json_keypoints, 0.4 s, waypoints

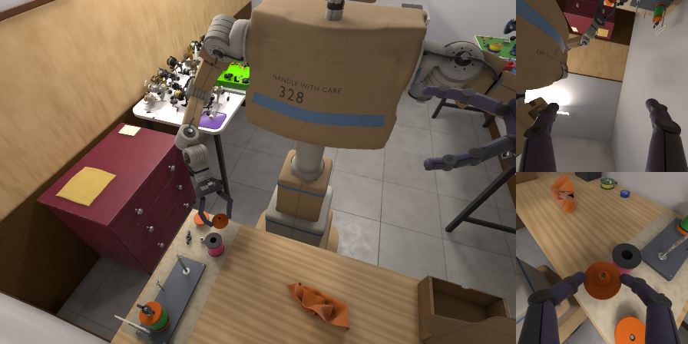R 290 -237 87, 50 52 -70, 72 -69 0, 51, tips 0 -33 146, 0 34 146. L 302 208 623, 1 -98 -21, 98 6 -21, 126, tips 0 75 146, 0 -74 147. Base. Camera 699 65 886, -62 -23 -75, -33 94 -2
{"right": {"points": [230.7, -298.8, 171.3, 264.7, -212.4, 87.5, 315.6, -261.4, 87.5], "thumb": [0.0, -32.8, 145.6], "index": [0.0, 34.4, 146.4]}, "left": {"points": [300.5, 325.2, 647.8, 373.2, 212.2, 607.0, 230.7, 203.6, 638.1], "thumb": [0.0, 74.6, 146.0], "index": [0.0, -74.1, 146.5]}, "base": [0.0, 0.0, 0.000]}

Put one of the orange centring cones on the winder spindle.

{"right": {"points": [314.7, -311.5, 251.1, 367.7, -238.1, 167.6, 400.7, -282.9, 167.7], "thumb": [0.0, -4.9, 136.6], "index": [0.0, -7.6, 130.3]}, "left": {"points": [301.2, 325.0, 647.8, 374.0, 212.1, 606.8, 231.5, 203.4, 637.9]}}
